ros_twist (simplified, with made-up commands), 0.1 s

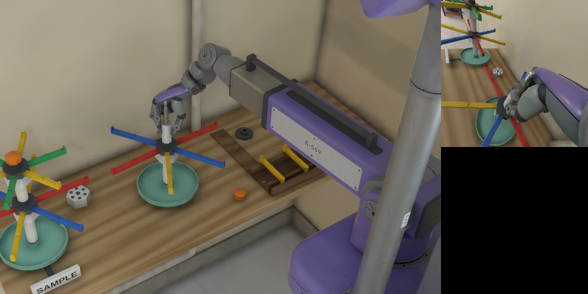R 663 176 214, -22 20 -95, 76 64 -4, 18, tips 15 29 122, 23 62 123, 6 63 122, -8 29 64, -17 31 57. Base. Camera -457 808 1297, 61 -44 -66, -56 -83 3

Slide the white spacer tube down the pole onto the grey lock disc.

twist: {linear: {x: 0.000, y: 0.000, z: 0.000}, angular: {x: 0.00, y: 0.00, z: 0.00}}
gripper: {position: 0.019}
thumb: {thumb_x: 0.000, thumb_y: 0.000, thumb_z: 0.000}
index: {index_x: 0.000, index_y: 0.000, index_z: 0.000}
middle: {middle_x: 0.000, middle_y: 0.000, middle_z: 0.000}
ring: {ring_x: 0.000, ring_y: 0.000, ring_z: 0.000}
little: {little_x: 0.000, little_y: 0.000, little_z: 0.000}
cmd_vel: {linear: {x: 0.000, y: 0.000}, angular: {z: 0.00}}
